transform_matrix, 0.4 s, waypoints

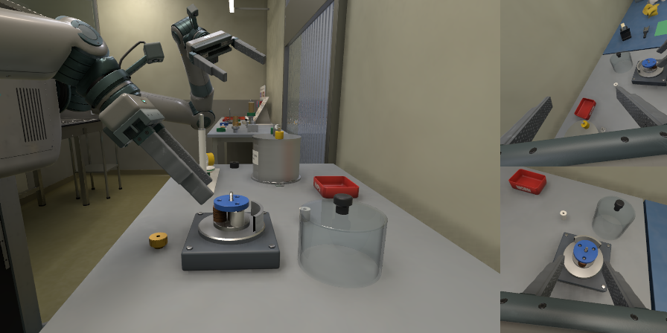R 638 -105 954, 61 23 -76, 39 -92 4, 75. L 600 262 1173, 81 -38 -44, -56 -74 -37, 128. Base. Camera 822 -513 1088, -25 94 -22, 97 25 0
right matrix: 0.689 0.391 0.610 0.638 0.319 -0.920 0.230 -0.105 0.651 0.036 -0.758 0.954; gripper: 0.075
left matrix: 0.188 -0.557 0.809 0.600 -0.548 -0.743 -0.384 0.262 0.815 -0.371 -0.445 1.173; gripper: 0.128
base: 0.000 0.000 0.000

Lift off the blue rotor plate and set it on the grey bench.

right matrix: 0.620 0.298 0.726 0.662 0.194 -0.955 0.226 -0.098 0.760 0.001 -0.650 0.962
left matrix: 0.188 -0.557 0.809 0.600 -0.548 -0.743 -0.384 0.262 0.815 -0.371 -0.444 1.172
